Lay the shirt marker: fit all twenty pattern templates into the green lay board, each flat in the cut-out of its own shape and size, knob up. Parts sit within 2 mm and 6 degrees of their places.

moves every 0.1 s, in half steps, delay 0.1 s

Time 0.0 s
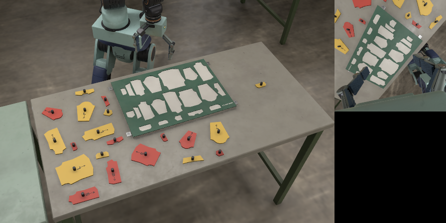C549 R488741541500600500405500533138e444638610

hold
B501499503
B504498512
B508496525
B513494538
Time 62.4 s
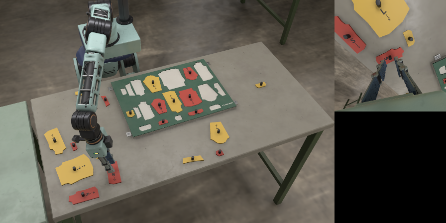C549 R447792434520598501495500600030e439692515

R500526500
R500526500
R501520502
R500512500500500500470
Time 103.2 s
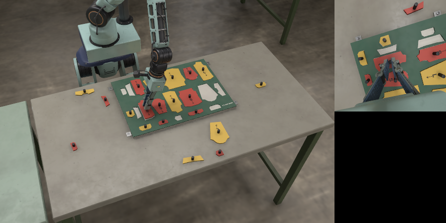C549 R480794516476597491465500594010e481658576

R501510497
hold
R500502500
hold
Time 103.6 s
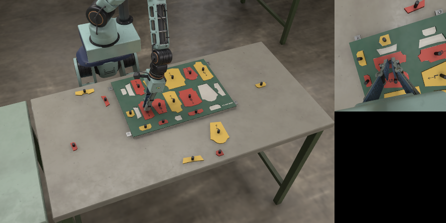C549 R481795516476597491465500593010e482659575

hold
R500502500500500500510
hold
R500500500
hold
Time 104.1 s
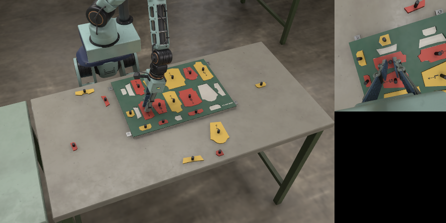C549 R481796516476597491464500593021e483660575

R500490500
R500474500
R500462500500500500509
R500460500
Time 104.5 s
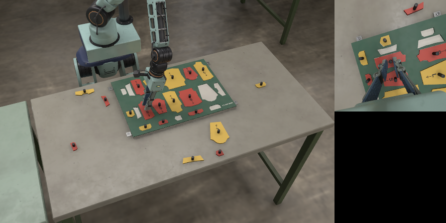C549 R480792516476597491464500593021e481658576

R501468497
hold
hold
hold
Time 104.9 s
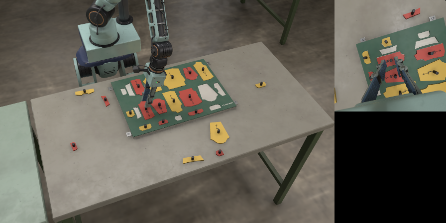C549 R481786515476597491465500594030e478655579

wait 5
R498500501
hold
hold
hold
B500501500
B500504500
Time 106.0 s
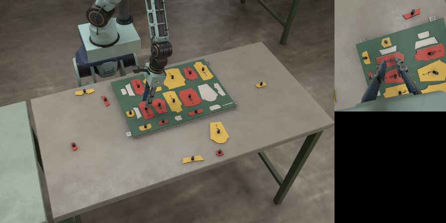C549 R480787516476597491465500594030e478655579

B500509500
B500513500
B500518500
B500523500
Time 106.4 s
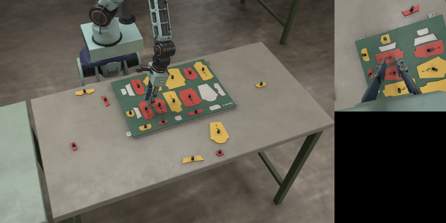C549 R484787517476597491465500594030e481655580

B500526500
B500529500
B500532500
B500534500
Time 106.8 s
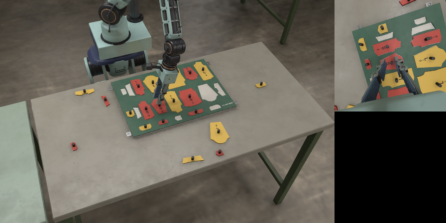C549 R495787521476597491465500594030e491655584

B500536500
B500537500
B500537499
B500536499
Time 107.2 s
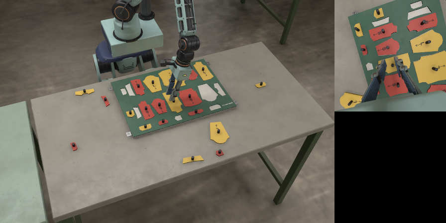C549 R510787527476597491465500594030e506655589

B500536500
B500534500
B500532500
B500529500
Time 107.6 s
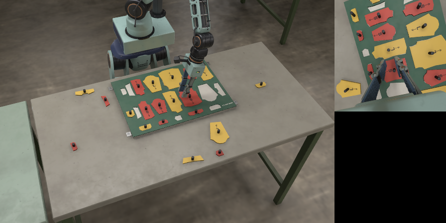C549 R525787532476597491465500594030e521655595

B500526500
B500522500
B500518500
B500514500
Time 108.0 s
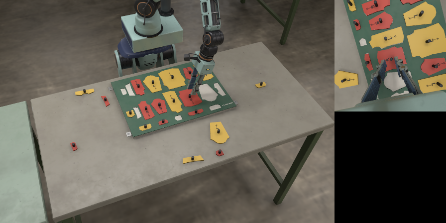C549 R535787536476597491465500594030e531655599

B500509500
B500505500
hold
hold
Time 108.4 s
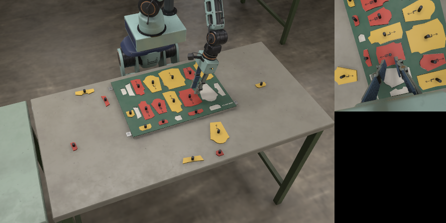C549 R538787538476597491465500594030e536655600

R508500480501490497500
R518500455502478495500
R536502426504460492500
R549500403506446492500
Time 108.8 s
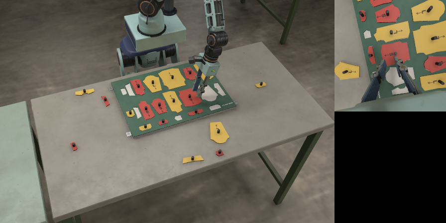C549 R540787531479597490454500589030e535655597

R555500390509434490500
R558500382511424488500
R555500385512420487500
R552502393516418490500
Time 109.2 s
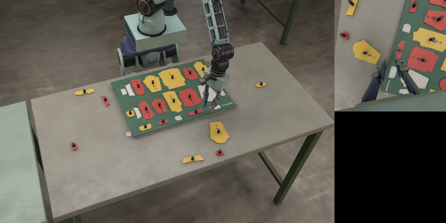C549 R552787507492599490416499555030e532661580

R539510406514422493500
R527518421513432494500
R515524446509452495500
R508528468503472497500
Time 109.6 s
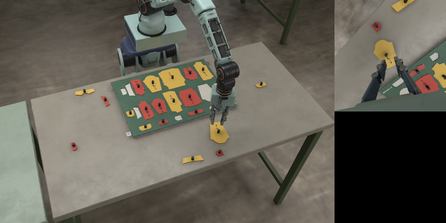C549 R559789488499600499400499504030e526675559

R504518488500488500500
R501506497500496500500
hold
hold
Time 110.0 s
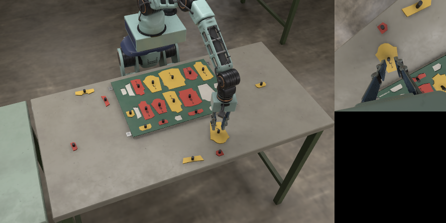C549 R560792485500600500400500495030e526681554

R504510499
R508520499
R508526499499498498500
R506524498
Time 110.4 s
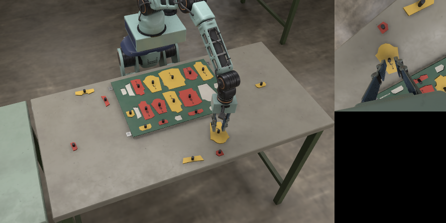C549 R561795485500600500400500495030e526682554

R501518497
R500512500500500500470
R500506500
hold
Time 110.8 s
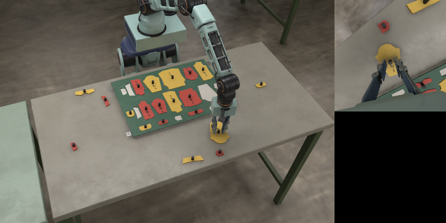C549 R561799485500600500400500494024e527684553

R500500500
hold
hold
R500496500
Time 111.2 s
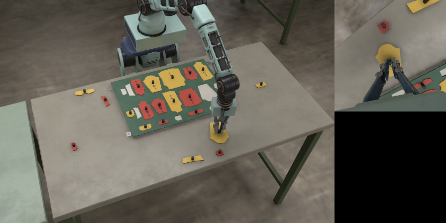C549 R561799485500600500400500494011e527684553

R500480500
R498462507
R494448538500496500500
R489444572500492500500
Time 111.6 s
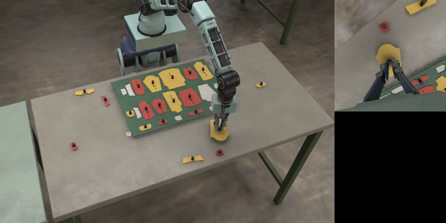C549 R561793486501600499400501494011e526682554

R486458600501488502500
R483482614501488502500
R483496620503486501500
R482498625503486501500
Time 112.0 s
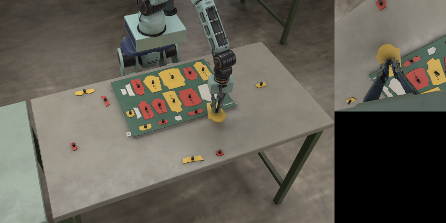C549 R558787508501600499401501486011e523664567

R481500621503486501500
R483506620503486501500
R484514607503488501500
R485522586501490502500
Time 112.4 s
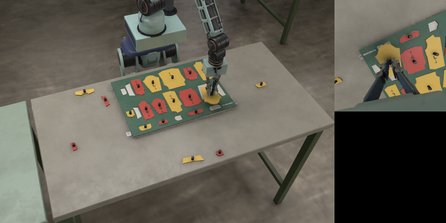C549 R555787534501600499403500475011e519653580

R491528554
R497528527
R499518509
R499506503502498499500
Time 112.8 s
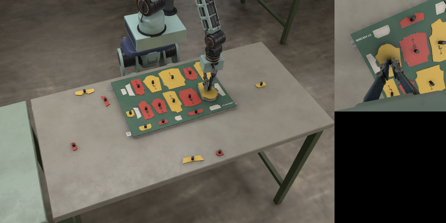C549 R553793545500600499404500472011e520651584

R500500500
R501500497500500500500
hold
hold
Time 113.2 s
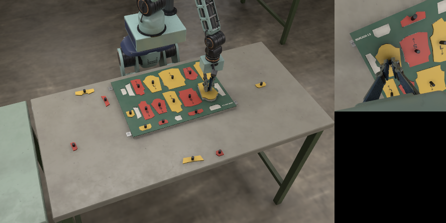C549 R553793545500600500404500471011e520652583

R500504500
R502508499
R501510497
R499508498
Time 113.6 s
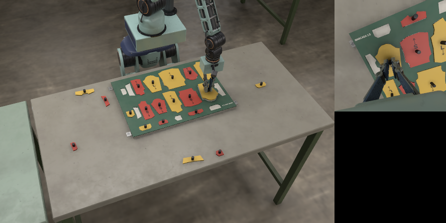C549 R554794544500600500404500471011e520652583

R500508500
R501508502
R500506500
hold
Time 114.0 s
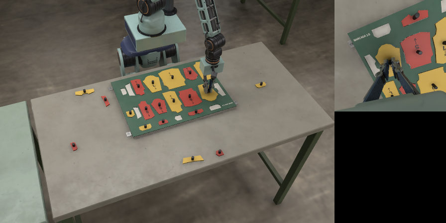C549 R554796544500600499404500471011e521653582

hold
R500500500
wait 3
R500500500500500500510
R500500500500500500509
hold
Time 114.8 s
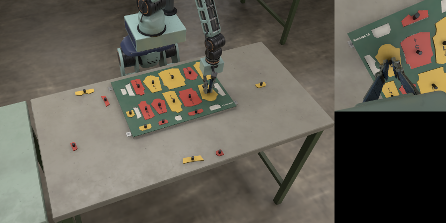C549 R554796544500600500404500471019e521653582

hold
R500492500
R501474496
R502462476498498501500
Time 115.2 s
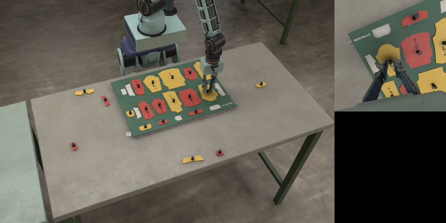C549 R554795544500600500404500471020e521653582

R506466432496498499500
R509480393495500498510
R511492373495500498500
R512498371495500498500
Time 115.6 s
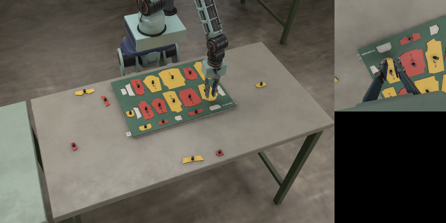C549 R555789527501600497404500471022e519653580

R512500371493500498500
R513500366490500497500
R513502366490498497500
R511500367492498496500
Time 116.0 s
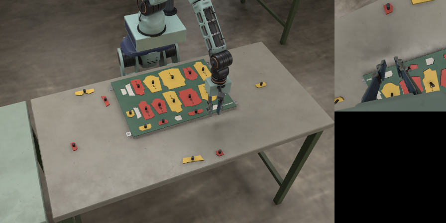C549 R557788499502600492404500470030e521663566

R511500367492500496500
R512502375490500497500
R513508385
R509512406493500498500
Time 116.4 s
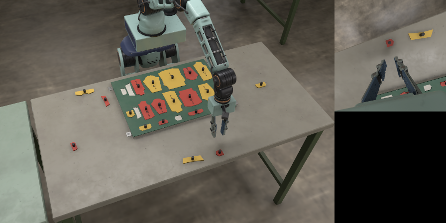C549 R559789471504599488405500470030e521679552

R507518434493500498500
R506514462
R505508483
hold
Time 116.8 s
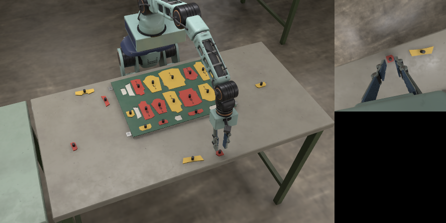C549 R560792458504599485405499470030e522694545

hold
hold
R500510500
R500522500
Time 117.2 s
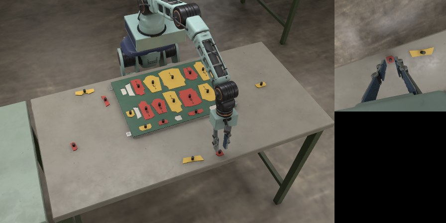C549 R560792458504599485405499470030e522694545

R501528502
R503526501
R502518499
R500512500499500498470
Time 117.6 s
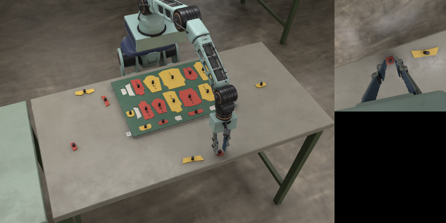C549 R560797458504599485405499470030e522697544

hold
R500500500
hold
hold
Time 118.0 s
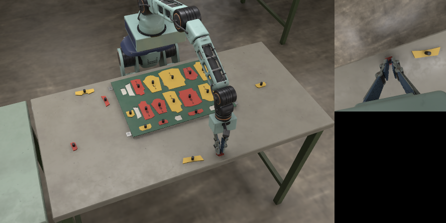C549 R560798458505599484405500470011e522697544

hold
R500496500
R498480501
R494460506
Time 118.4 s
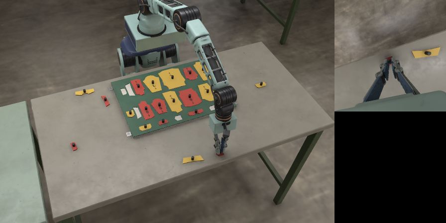C549 R560798458505599485405500470011e522697544

R472446529
R447444554
R425460577
R415482589
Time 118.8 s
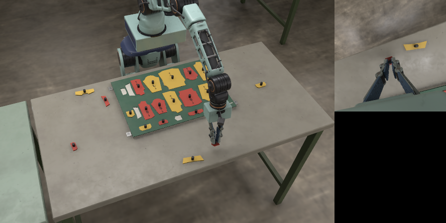C549 R552787466506598483405500470011e518683549

R411498592
R410500593
R410502593
R413506592503502503500
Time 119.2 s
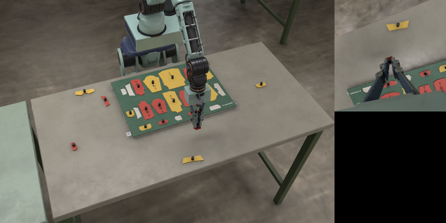C549 R533786486506598483405500470011e508663561

R421516583
R435524567
R458530542
R482530521
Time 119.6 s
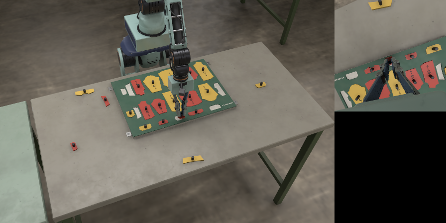C549 R518789503505599484404500470011e500654569

R494520506
R499508503500500500500
hold
hold
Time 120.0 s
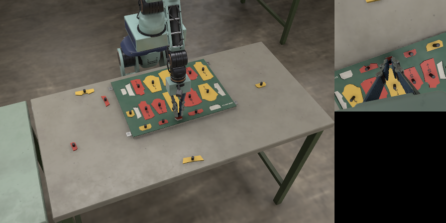C549 R516793504505599485404500471011e500655567

R502504499
R500508500
R500510500
R500508500
